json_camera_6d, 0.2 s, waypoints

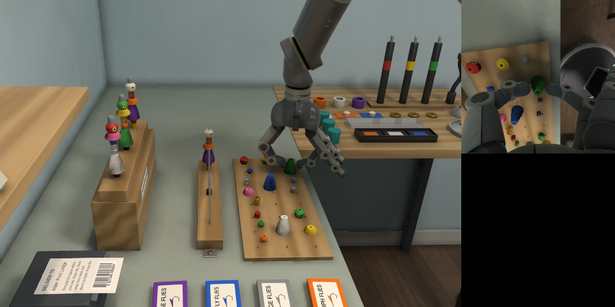R 147 30 1090, -2 89 45, 99 7 -10, 25, tips 0 -25 158, 30 124 157, 0 23 160, -30 119 162. Camera 538, 2 -89 -45
{"arm": {"position": [0.147, 0.030, 1.090], "rotation": [0.121, -0.449, 0.885, 0.992, 0.073, -0.099], "gripper": 0.025, "thumb": [0.000, -0.025, 0.158], "index": [0.030, 0.124, 0.157], "middle": [0.000, 0.023, 0.160], "ring": [-0.030, 0.119, 0.162]}}

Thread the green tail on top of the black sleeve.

{"arm": {"position": [0.147, 0.033, 1.092], "rotation": [0.122, -0.450, 0.885, 0.992, 0.074, -0.099], "gripper": 0.025, "thumb": [0.000, -0.026, 0.158], "index": [0.030, 0.125, 0.157], "middle": [0.000, 0.023, 0.160], "ring": [-0.030, 0.123, 0.158]}}
